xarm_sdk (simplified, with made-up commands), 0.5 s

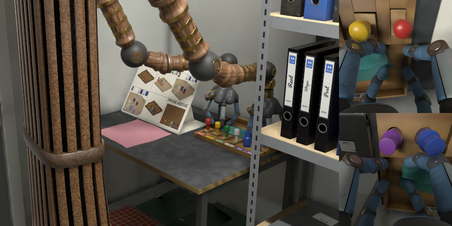R 724 -96 50, 3 -12 -99, 52 85 -8, 52, tips 0 -34 178, 38 0 179, 0 38 179, -36 1 179. L 664 161 49, -2 11 -99, -85 52 7, 52, tips 0 34 178, 40 0 180, 0 -37 179, -36 -1 178. Base. Camera -583 -1586 841, 46 82 -33, 87 -49 1
right.set_servo_cartesian([723.9, -95.5, 49.9, -175.1, 4.9, 148.7])
right.set_gripper_position(227)
right.move_thumb(0.0, -34.4, 177.9)
right.move_index(38.0, -0.4, 179.2)
right.move_middle(-0.2, 37.5, 179.2)
right.move_ring(-35.9, 1.0, 178.5)
left.set_servo_cartesian([664.0, 161.4, 49.1, 175.8, 4.8, -121.6])
left.set_gripper_position(226)
left.move_thumb(0.0, 34.3, 178.0)
left.move_index(40.2, -0.1, 179.6)
left.move_middle(0.3, -37.2, 178.9)
left.move_ring(-35.7, -1.1, 178.1)
base.move(0.0, 0.0, 0.0)

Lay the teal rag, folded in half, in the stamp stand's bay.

right.set_servo_cartesian([695.4, -81.7, 129.5, -179.5, 0.2, 148.6])
right.set_gripper_position(240)
right.move_thumb(0.0, -38.2, 178.8)
right.move_index(37.9, -0.4, 179.4)
right.move_middle(-0.1, 37.0, 179.2)
right.move_ring(-36.9, 0.0, 179.0)
left.set_servo_cartesian([636.7, 164.1, 130.3, 179.7, 0.2, -121.5])
left.set_gripper_position(238)
left.move_thumb(0.0, 37.8, 179.2)
left.move_index(37.7, -0.1, 178.9)
left.move_middle(0.5, -37.8, 179.0)
left.move_ring(-37.7, 0.2, 178.5)
base.move(-0.2, -0.1, 0.0)
